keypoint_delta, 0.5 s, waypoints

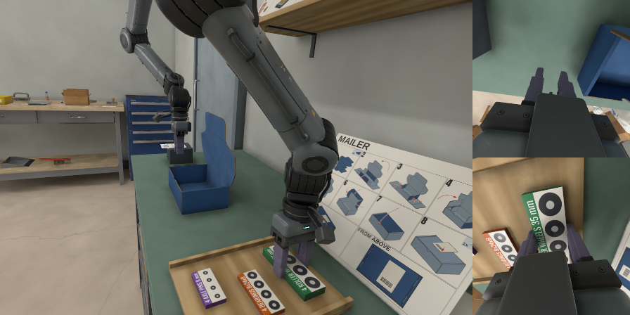R 141 370 457, -1 100 0, 89 1 45, 51. L -216 283 1007, 0 100 0, 40 0 -92, 28. Base. Camera 395, 2 29 96, 100 -6 0

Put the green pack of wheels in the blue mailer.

R461430526510501506492501495 L499500499502500502502500502 B500500500
